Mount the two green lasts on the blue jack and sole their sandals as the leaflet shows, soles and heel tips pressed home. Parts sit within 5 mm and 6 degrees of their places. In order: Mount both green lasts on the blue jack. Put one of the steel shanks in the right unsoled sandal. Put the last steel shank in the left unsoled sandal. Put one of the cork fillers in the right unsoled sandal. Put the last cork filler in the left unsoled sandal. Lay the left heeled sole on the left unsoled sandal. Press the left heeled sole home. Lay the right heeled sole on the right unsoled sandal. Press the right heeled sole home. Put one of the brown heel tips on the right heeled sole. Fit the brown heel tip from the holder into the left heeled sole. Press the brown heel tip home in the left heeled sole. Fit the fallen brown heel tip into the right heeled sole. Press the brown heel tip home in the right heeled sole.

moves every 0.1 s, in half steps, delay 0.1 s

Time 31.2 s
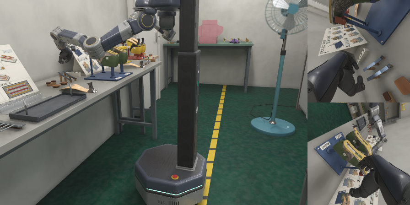C518 R442522707450585518470503405070t515504624i521589625m504589625r487590622l473590609e532520742 L353558625454587516467500406011t517472607i518435607m506457574r490460566l478461560e426526549

R498486591494504497500e501488504 L496564499
R497490575496504497500e499490504 L498548498500498500500
R498494542 L500526498
R500498512
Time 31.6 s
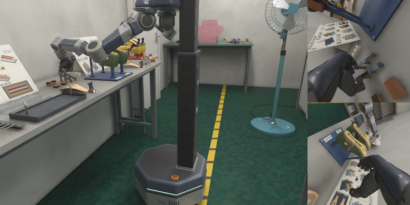C518 R442520725452586516468499405070t515504624i521589625m504589625r487590622l473590609e534518742 L351571625454588515468500405011t517472606i518435607m506457574r490460566l478461560e427531552

hold
hold
hold
R502498498
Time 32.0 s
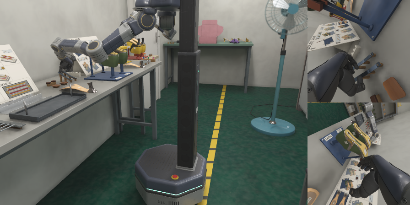C518 R442519726452586516468500405070t515504624i521589625m504589625r487590622l473590609e533518742 L351572625454588515468500405011t517472606i518435607m506457574r490460566l478461560e428531552

hold
L502496500
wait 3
L500512500
L498524502502502500500
